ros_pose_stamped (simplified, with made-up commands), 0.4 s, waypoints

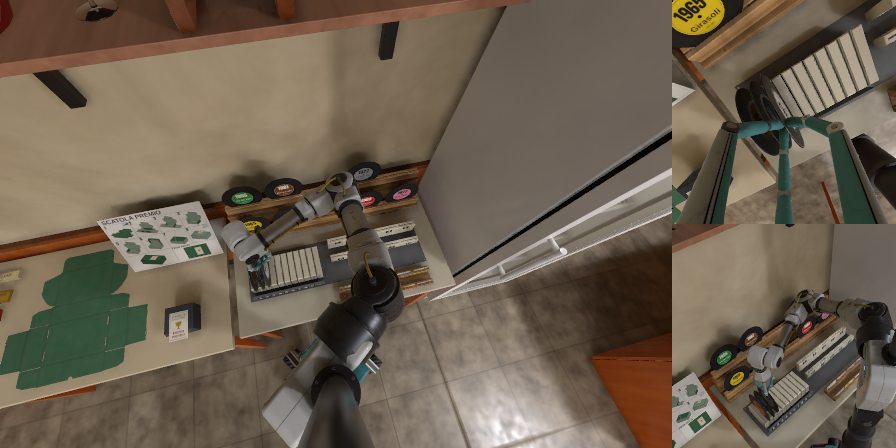R 472 -100 193, -1 -1 -100, -99 10 1, 0, tips 0 -4 198, 6 4 199, -4 2 199. Base. Head -49 64. Camera 16 -54 1270, 28 -32 -90, -75 -66 0
pose: {position: {x: 0.4722, y: -0.1000, z: 0.1932}, orientation: {x: 0.670, y: -0.742, z: 0.002, w: 0.006}}
gripper: {position: 0.0000}
thumb: {thumb_x: 0.0000, thumb_y: -0.0043, thumb_z: 0.1984}
index: {index_x: 0.0064, index_y: 0.0036, index_z: 0.1989}
middle: {middle_x: -0.0037, middle_y: 0.0023, middle_z: 0.1994}
base: {forward: 0.0000, left: 0.0000, turn_left: 0.000}
head: {pan: -0.850, tilt: 1.121}

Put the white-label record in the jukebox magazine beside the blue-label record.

pose: {position: {x: 0.4720, y: -0.0995, z: 0.1746}, orientation: {x: 0.671, y: -0.741, z: 0.002, w: 0.006}}
gripper: {position: 0.0237}
thumb: {thumb_x: 0.0000, thumb_y: 0.0126, thumb_z: 0.1913}
index: {index_x: -0.0167, index_y: -0.0099, index_z: 0.1874}
middle: {middle_x: 0.0196, middle_y: -0.0114, middle_z: 0.1870}
base: {forward: 0.0001, left: 0.0001, turn_left: 0.000}
head: {pan: -0.848, tilt: 1.121}
